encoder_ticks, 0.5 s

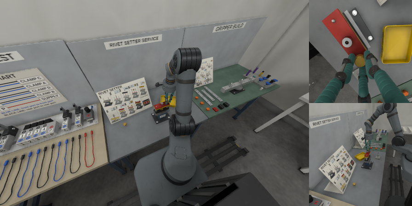R joints 33 -14 18 117 -14 52 48, 489 -186 195, 0 0 -100, 99 16 0, 25. Torso joints 791. Camera 11 137 822, 60 -26 -75, -40 -92 0
2423,1884,2257,3376,1893,2640,2598,25,791

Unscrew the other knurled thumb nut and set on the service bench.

2515,1753,2270,3355,1894,2646,1859,17,791
